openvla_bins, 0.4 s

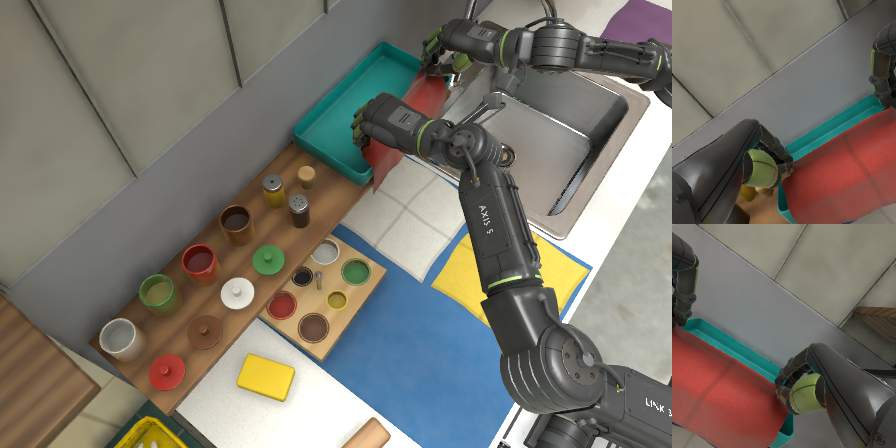R 173 -286 951, -43 25 87, -71 -69 -15, 0, tips 16 45 121, 21 55 125, 4 53 124, -13 50 122, -28 52 109. L 63 -161 877, -31 11 94, 70 70 15, 0, tips 14 -41 124, 19 -52 126, 3 -51 125, -13 -47 121, -28 -49 109. Base. Camera 1038, 0 -48 -88

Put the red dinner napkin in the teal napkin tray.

108 119 147 136 118 134 0 128 128 128 128 128 128 128 128 128 128 128 128 128 128 128 107 119 147 136 118 132 0 128 128 128 128 128 128 128 128 128 128 128 128 128 128 128 128 128 128
